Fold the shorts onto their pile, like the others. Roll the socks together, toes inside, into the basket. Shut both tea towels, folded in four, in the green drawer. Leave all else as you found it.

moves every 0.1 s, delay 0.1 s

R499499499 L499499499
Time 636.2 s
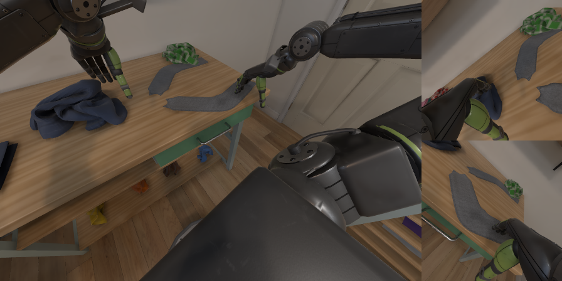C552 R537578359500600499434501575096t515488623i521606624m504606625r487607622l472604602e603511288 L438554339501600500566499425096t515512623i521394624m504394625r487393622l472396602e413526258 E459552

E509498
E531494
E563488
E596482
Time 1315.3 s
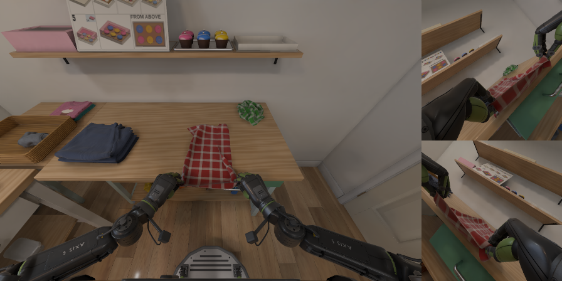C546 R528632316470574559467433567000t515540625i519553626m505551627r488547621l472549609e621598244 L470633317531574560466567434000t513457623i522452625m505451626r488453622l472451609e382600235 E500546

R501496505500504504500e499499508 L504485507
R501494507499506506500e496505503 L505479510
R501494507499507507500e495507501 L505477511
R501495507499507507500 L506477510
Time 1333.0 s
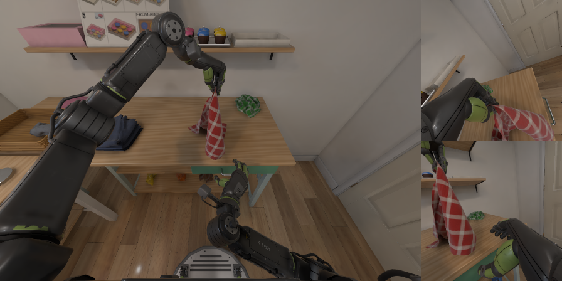C546 R515618321476558578579466550078t515500624i521594626m504593625r487593622l472593608e571631244 L506561367512599506412514455000t513457623i522452625m505451627r488453622l472451609e430552310 E500546

hold
hold
hold
hold
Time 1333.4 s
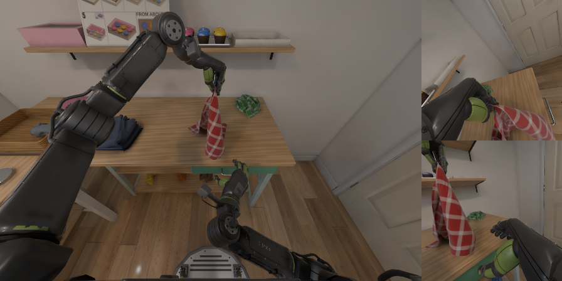C546 R515618321476558578579466550078t515500624i521594626m504593625r487593622l472593608e571631244 L506561367512599506412514455000t513457623i522452625m505451627r488453622l472451609e430552310 E500546

hold
hold
hold
hold
hold
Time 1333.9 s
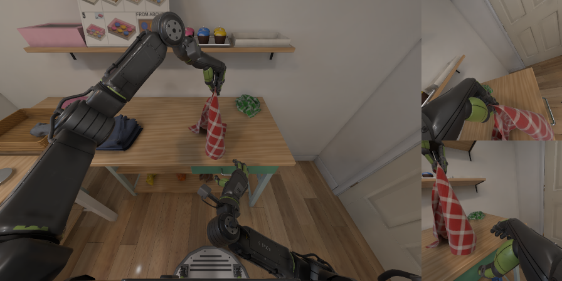C546 R515618321476558578579466550078t515500624i521594626m504593625r487593622l472593608e571631244 L506561367512599506412514455000t513457623i522452625m505451627r488453622l472451609e430552310 E500546

hold
hold
hold
hold
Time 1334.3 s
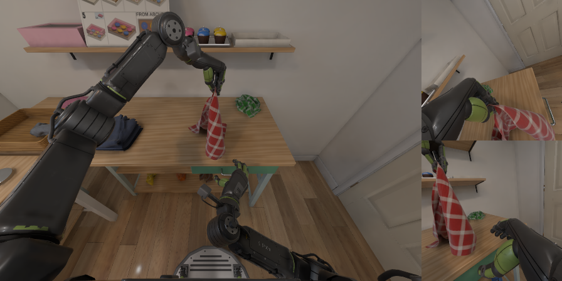C546 R515618321476558578579466550078t515500624i521594626m504593625r487593622l472593608e571631244 L506561367512599506412514455000t513457623i522452625m505451627r488453622l472451609e430552310 E500546

hold
L499496499501497499500
L498493499502495499500
L497492500503494499500
L497492500503493499500
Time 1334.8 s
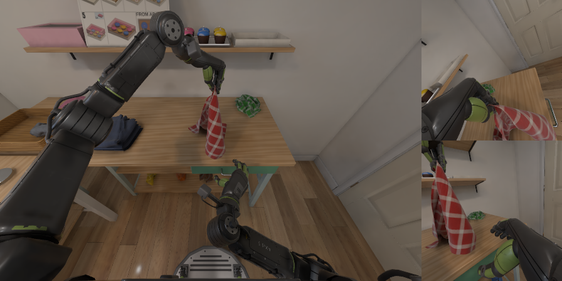C546 R515618321476558578579466550078t515500624i521594626m504593625r487593622l472593608e571631244 L505560367513599509414516451000t513457623i522452625m505451627r488453622l472451609e429552310 E500546

L497490500504492498500
L497488500505491498500
L496487501505489498500e491495497
L495486501505488497500e490492497
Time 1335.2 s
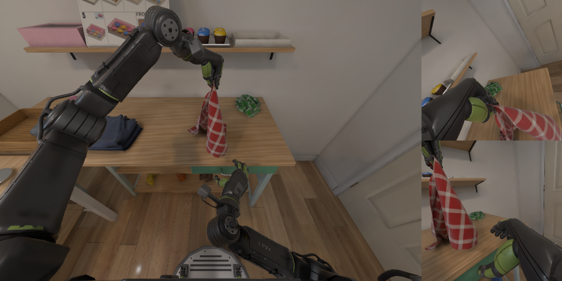C546 R515618321476558578579466550078t515500624i521594626m504593625r487593622l472593608e571631244 L504555368514597518423522440000t513457623i522451625m505451627r488453622l472451609e425550309 E500546

L495486501506488497500
L495485501506487497500
L495486501505487498500
L496485501506487498500
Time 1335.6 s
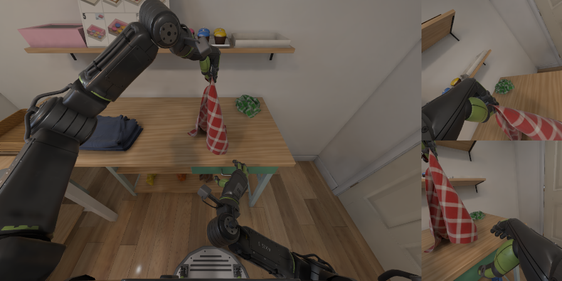C546 R515619321476558578579466550078t515500624i521594626m504593625r487593622l472593608e571631244 L502550370514595527435530430000t514457623i522451625m505451627r488453622l472451609e422549308 E500546

L496486501506488498500
L496486501506488497500
L496486501506487497500
L496486500506487497500
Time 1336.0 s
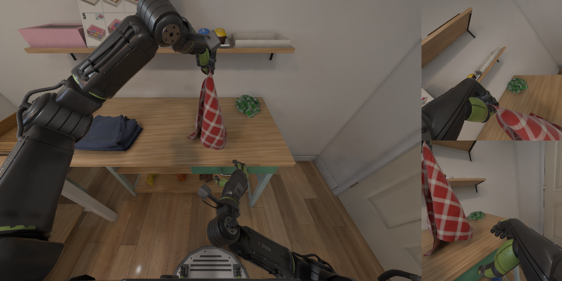C546 R515618321476558578579466550078t515500624i521594626m504593625r487593622l472593608e571631244 L499544371511591539452539421000t514457623i522451625m505451627r488453622l472451609e421546308 E500546

L496486500506488498500
L496486501505488498500
L496486501505487497500
L496486501506487497500
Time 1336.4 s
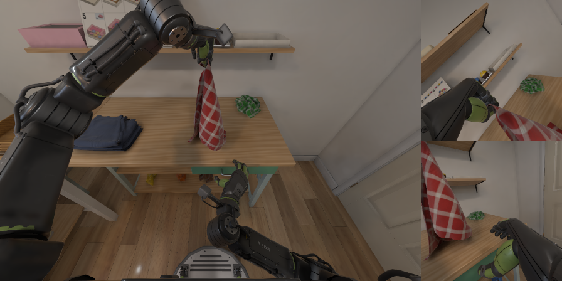C546 R515618321476558578579466550078t515500624i521594626m504593625r487593622l472593608e571631244 L498539373507588547467547418000t514457623i522451625m505451627r488453622l472451609e422544308 E500546

L496486501506487498500
L496485501506487498500
L496486502506488498500
L496486502506488497500
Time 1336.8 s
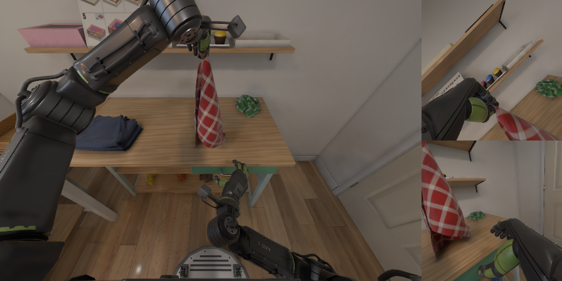C546 R515618321476558578579466550078t515500624i521594626m504593625r487593622l472593608e571631244 L495533374500583555485555418000t514457623i522451625m505451626r488453622l472451609e425541308 E500546

L496486501506487497500e510490500
L496486501505487498500e510488499
L497487501505488498500
L497488501505490498500
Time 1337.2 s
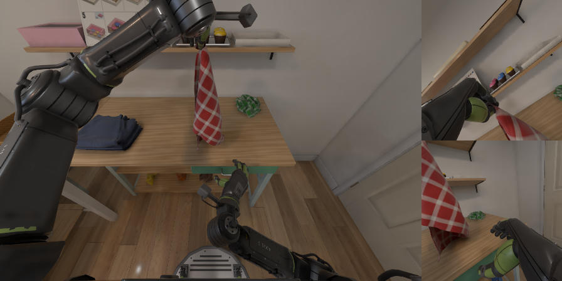C546 R515618321476558578579466550078t515500624i521594626m504593625r487593622l472593608e571631244 L493526376493579561502562421000t514457623i522451625m505451626r488453622l472451609e429536308 E500546

L497490501504492498500
L498492500503493498500
L498493500503493499500
L498493500503494499500
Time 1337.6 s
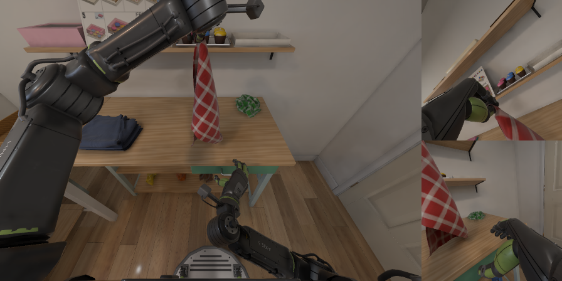C546 R515618321476558578579466550078t515500624i521594626m504593625r487593622l472593608e571631244 L492523376487576564513566426000t514457623i522451625m505451626r488453622l472451609e433534308 E500546

R500499499 L499495499502496499500
hold
hold
hold
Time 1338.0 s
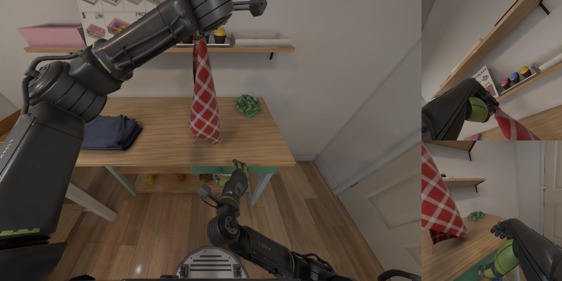C546 R515618321476558578579466550078t515500624i521594626m504593625r487593622l472593608e571631244 L492521377485574565518567428000t514457623i522451625m505452626r488453622l472451609e435533308 E500546

hold
hold
hold
hold
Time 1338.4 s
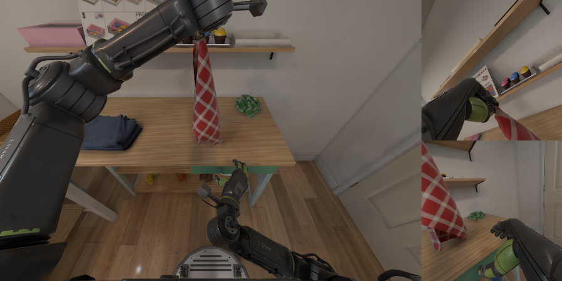C546 R515618321476558578579466550078t515500624i521594626m504593625r487593622l472593608e571631244 L492521377485574565517567428000t514457623i522451625m505452626r488453622l472451609e435533308 E500546

hold
hold
hold
hold
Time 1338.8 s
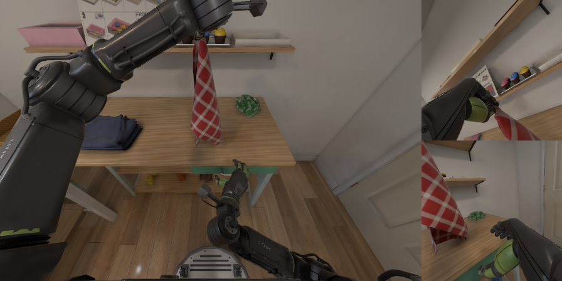C546 R515618321476558578579466550078t515500624i521594626m504593625r487593622l472593608e571631244 L492521377485574565517567428000t514457623i522451625m505452626r488453622l472451609e435533308 E500546

hold
hold
hold
hold
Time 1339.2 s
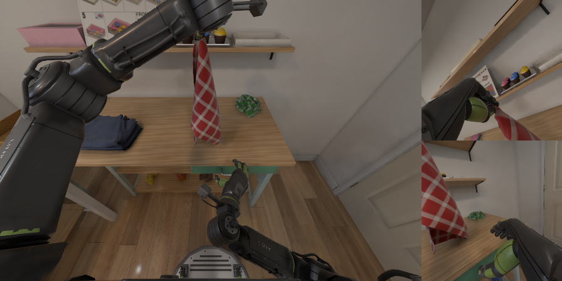C546 R515618321476558578579466550078t515500624i521594626m504593625r487593622l472593608e571631244 L492521377485574565517567428000t514457623i522451625m505452626r488453622l472451609e435533308 E500546

hold
hold
hold
hold
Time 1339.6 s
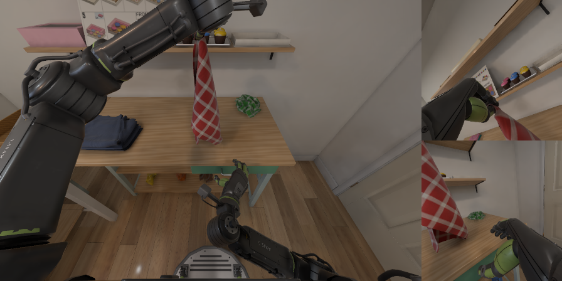C546 R515618321476558578579466550078t515500624i521594626m504593625r487593622l472593608e571631244 L492521377485574565517567428000t514457623i522451625m505452626r488453622l472451609e435533308 E500546

hold
hold
hold
hold
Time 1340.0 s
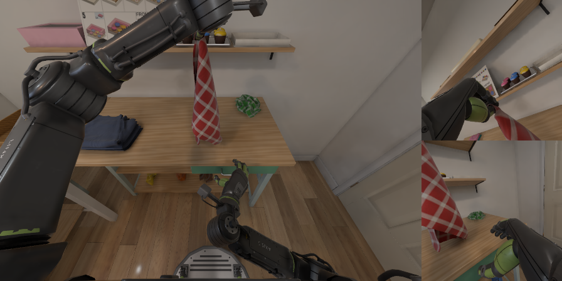C546 R515618321476558578579466550078t515500624i521594626m504593625r487593622l472593608e571631244 L492521377485574565517567428000t514457623i522451625m505452626r488453622l472451609e435533308 E500546

hold
hold
hold
hold
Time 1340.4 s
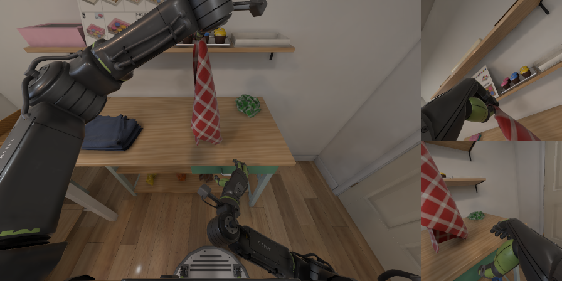C546 R515618321476558578579466550078t515500624i521594626m504593625r487593622l472593608e571631244 L492521377485574565517567428000t514457623i522451625m505452626r488453622l472451609e435533308 E500546

hold
hold
hold
hold
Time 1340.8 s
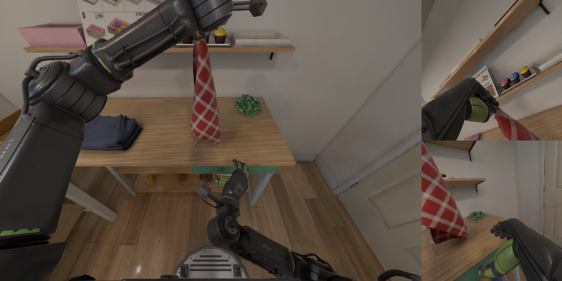C546 R515618321476558578579466550078t515500624i521594626m504593625r487593622l472593608e571631244 L492521377485574565517567428000t514457623i522451625m505452626r488453622l472451609e435533308 E500546

hold
hold
hold
hold
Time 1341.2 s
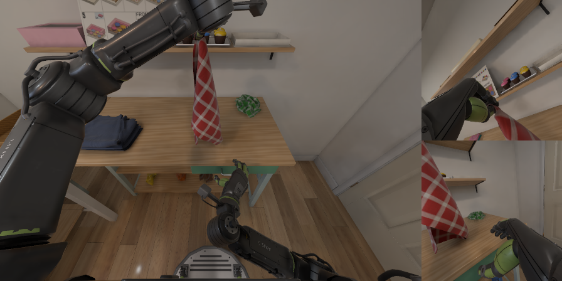C546 R515618321476558578579466550078t515500624i521594626m504593625r487593622l472593608e571631244 L492521377485574565517567428000t514457623i522451625m505452626r488453622l472451609e435533308 E500546

hold
hold
hold
hold
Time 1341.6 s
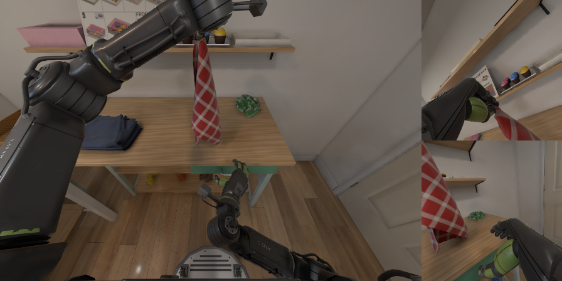C546 R515618321476558578579466550078t515500624i521594626m504593625r487593622l472593608e571631244 L492521377485574565517567428000t514457623i522451625m505452626r488453622l472451609e435533308 E500546

hold
hold
hold
hold
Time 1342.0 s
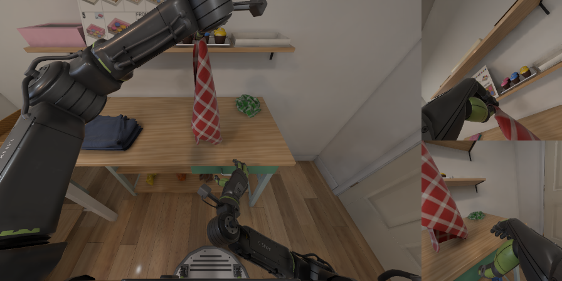C546 R515618321476558578579466550078t515500624i521594626m504593625r487593622l472593608e571631244 L492521377485574565517567428000t514457623i522451625m505452626r488453622l472451609e435533308 E500546

hold
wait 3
L501498499 B500501500
L504498499 B500504500
L507499498 B501507500
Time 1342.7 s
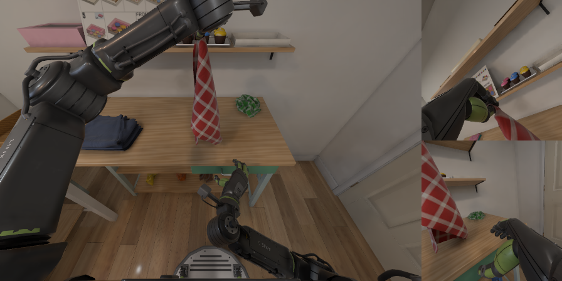C546 R515618321476558578579466550078t515500624i521594626m504593625r487593622l472593608e571631244 L492521377485574565517567428000t514457623i522451625m505452626r488453622l472451609e436533308 E500546

L508499497 B501509501
L508499498500500500500 B501511501
L511499498 B501512501
L513498497 B501513500
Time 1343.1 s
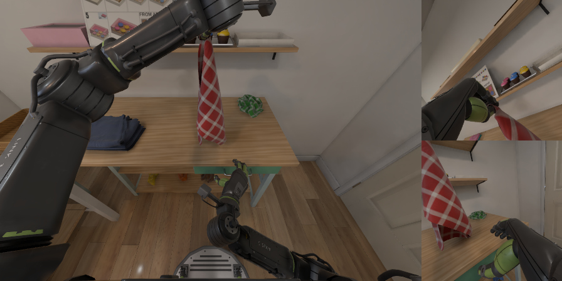C546 R515618321476558578579466550078t515500624i521594626m504593625r487593622l472593608e571631244 L497521377485574565517567428000t514457623i522451625m505452626r488453622l472451609e441532309 E500546

L515498497 B501515501
L516499497 B501516501
L515499497 B501515501
L514499498 B501514500
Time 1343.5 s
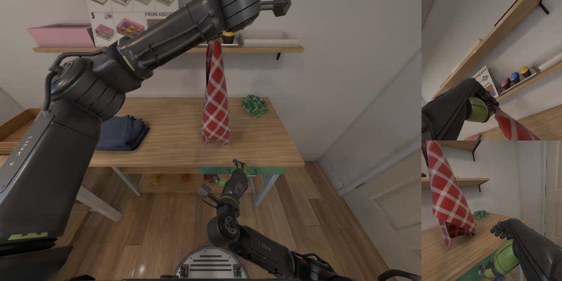C546 R515618321476558578579466550078t515500624i521594626m504593625r487593622l472593608e572631244 L503521376484574565517567428000t514457623i522451625m505452626r488453622l472451609e446532309 E500546

L515499498e512496498 B501514501
L514499498500501500500 B501513501
L511498497 B501511501
L509499497 B500509500
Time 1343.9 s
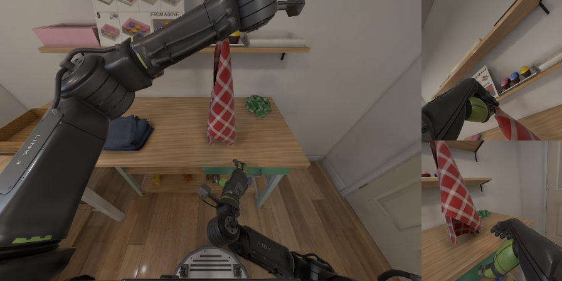C546 R515618321476558578579466550078t515500624i521594626m504593625r487593622l472593608e571631244 L509521376485574565517567427000t514457623i522451625m505452626r488453622l472451609e451530308 E500546

L508499498 B500508500
L506499498 B500505500
hold
hold
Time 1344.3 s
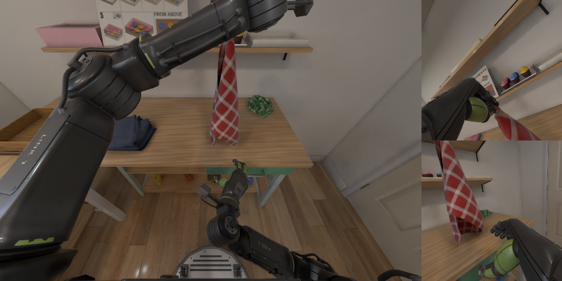C546 R515618321476558578579466550078t515500624i521594626m504593625r487593622l472593608e571631245 L512521375485574565517567427000t514457623i522451625m505452626r488453622l472451609e455530308 E500546

hold
hold
hold
hold
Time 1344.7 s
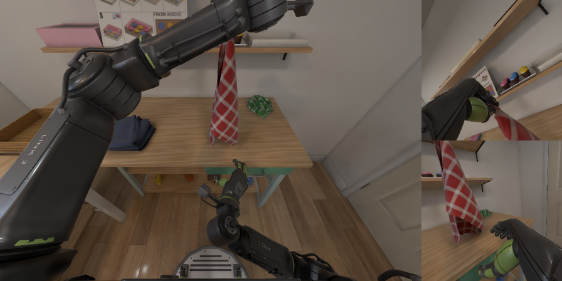C546 R515618321476558578579466550078t515500624i521594626m504593625r487593622l472593608e571631244 L512521375485574565516567427000t514457623i522451625m505452626r488453622l472451609e454530308 E500546

hold
hold
hold
R499499503501500501500t500507500i500493500m500493500r500493500l500493501 L500498498
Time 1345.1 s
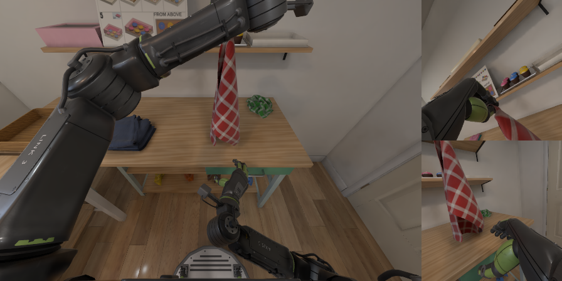C546 R515618321476558578579466550078t515500624i521594626m504593625r487593622l472593608e571631244 L512521375485574565516567427000t514457623i522451625m505452626r488453622l472451609e454530308 E500546

R498499506502501502500t500512500i500489500m500488500r500488500l500488501 L499497498e499494498
R497499508502501502500t500512500i500489500m500488500r500488500l500489501 L499496499e498491497
R497499509502501502500t500501500i500499500m500500499r500495500l500498499 L499496499e498492497
R497499510503501503500t500508500i500496500m500498500r500495500l500499499 L499496498e499493498
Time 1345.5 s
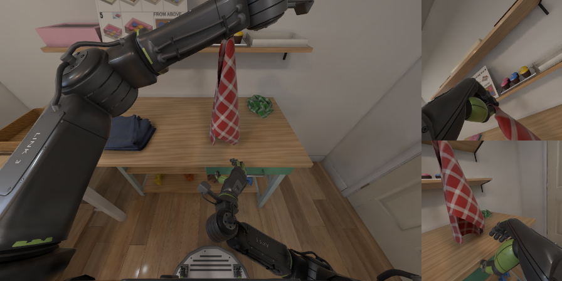C546 R515618324475556579581467549055t515512624i521582626m504581625r487581622l473580610e570631246 L512521375485574565516567427000t514457623i522451625m505452626r488453622l472451609e454528307 E500546

R497500512504501503500t500503500i500495500m500495500 L499495498e498492497
R497500514504502504500t500504500i500495500m500495500 L500494499e500492497
R496500516504502504500t500506500i500497500m500499500 L500495499e500493497
R495499517505502504500t501519497i500491499m500496499 L499494498e500493497
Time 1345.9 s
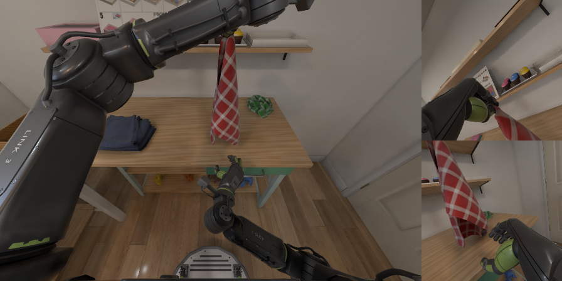C546 R513618330474550583584469545048t515515625i521578626m504578625r487578622l473580609e568631248 L512519375485574565517567427000t514457623i522451625m505452626r488453622l472451609e453525306 E500546

R496500517505502504500t500505499i500496499m500498500 L499494498e499492496
R496500516504502505500t500494500i500502500m500499500 L499494498e500492496
R496499516504501505500 L499494498e500493497
R496499515504501504500 L499495499e501495498
